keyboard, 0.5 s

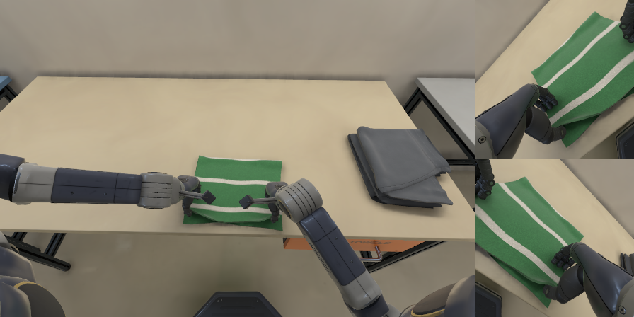R 102 611 281, 1 99 -14, -5 14 99, 47, tips 15 16 124, 21 78 125, 4 77 125, -12 78 121, -28 80 109. L -138 611 301, -2 99 -14, -16 -14 -98, 47, tips 15 -16 125, 21 -78 125, 4 -77 125, -13 -78 122, -28 -80 109. Base. Head 0 52. Camera 1437, 0 79 61, 100 0 0

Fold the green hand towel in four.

R> a3 r1 s34 k1 x1 L> a3 s34 x1
